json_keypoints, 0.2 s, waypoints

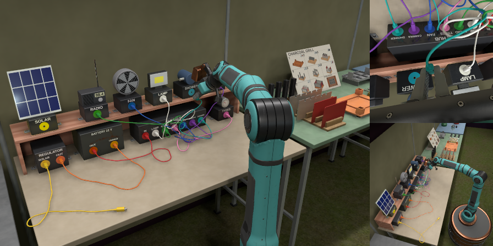R 776 -26 218, 64 34 -69, -46 89 1, 12. Base. Camera -638 446 819, 86 -25 -45, -28 -96 -1
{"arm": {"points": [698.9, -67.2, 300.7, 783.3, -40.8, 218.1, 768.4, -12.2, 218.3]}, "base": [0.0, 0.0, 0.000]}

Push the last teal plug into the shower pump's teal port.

{"arm": {"points": [732.3, -76.6, 290.9, 818.3, -58.9, 208.4, 811.9, -39.7, 208.4]}}
